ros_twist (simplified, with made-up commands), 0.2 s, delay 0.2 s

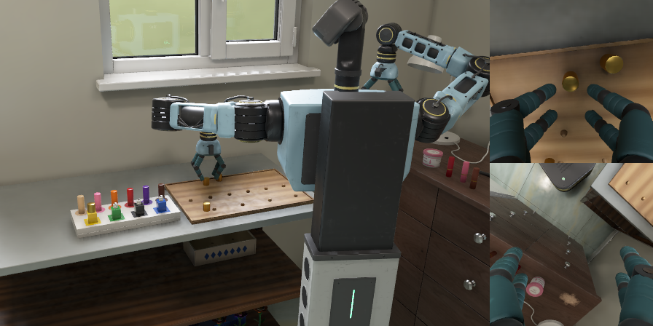R 422 -240 1121, 0 0 -100, 57 82 0, 112, tips 19 -66 131, 19 66 131, -19 66 131, -19 -66 131. L 511 321 836, 0 1 -100, 19 -98 -1, 36, tips 18 26 131, 19 -26 131, -19 -26 131, -19 26 131. Base. Camera -1201 407 1552, 92 -12 -36, -11 -99 3

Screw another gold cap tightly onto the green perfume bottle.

right_twist: {linear: {x: 0.000, y: 0.000, z: 0.000}, angular: {x: 0.00, y: 0.00, z: 0.00}}
right_gripper: {position: 0.112}
right_thumb: {thumb_x: 0.000, thumb_y: 0.000, thumb_z: 0.000}
right_index: {index_x: 0.000, index_y: 0.000, index_z: 0.000}
right_middle: {middle_x: 0.000, middle_y: 0.000, middle_z: 0.000}
right_ring: {ring_x: 0.000, ring_y: 0.000, ring_z: 0.000}
left_twist: {linear: {x: -0.001, y: 0.010, z: -0.074}, angular: {x: 0.00, y: 0.00, z: 0.00}}
left_gripper: {position: 0.023}
left_thumb: {thumb_x: 0.000, thumb_y: -0.035, thumb_z: -0.010}
left_index: {index_x: 0.000, index_y: 0.049, index_z: -0.010}
left_middle: {middle_x: 0.000, middle_y: 0.053, middle_z: -0.009}
left_ring: {ring_x: 0.000, ring_y: -0.047, ring_z: -0.010}
cmd_vel: {linear: {x: 0.000, y: 0.000}, angular: {z: 0.00}}
